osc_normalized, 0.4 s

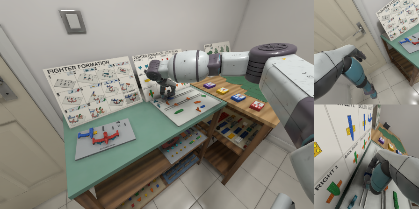R 779 -488 12, 0 1 -100, 2 -100 -1, 1, tips 24 43 133, 27 74 135, 9 54 84. L 541 345 244, 0 0 -100, -100 0 0, 119, tips 22 14 152, 30 -130 154, 6 -130 154. Base. Head -34 36. Camera 250 -49 450, 68 -45 -58, -55 -83 0

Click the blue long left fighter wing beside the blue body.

[-0.015, 0.155, 0.252, 0.001, -0.001, 0.091, 0.99, 0.000, 0.000, 0.000, 0.000, 0.000, 0.000, 0.000, 0.000, -0.019, 0.000, 0.000, 0.000, 0.000, 0.000, 0.000, -1.00, 0.000, 0.000, 0.000, 0.000, 0.000, 0.000, 0.000, 0.000, 0.000, 0.000, 0.000, 0.000, 0.000, 0.000]
